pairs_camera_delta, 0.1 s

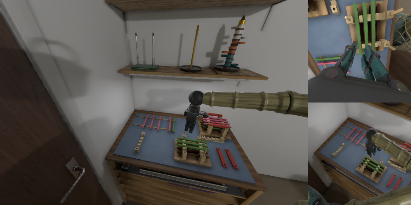R 239 173 693, 0 86 51, -57 42 -71, 22. Base. Camera 694, 0 -86 -51

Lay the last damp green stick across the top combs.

position x=-11 y=-24 z=+33 rotation rx=+0.0 ry=+8.4 rz=+4.9 | base forward=+0 left=+0 turn_left=+0.0
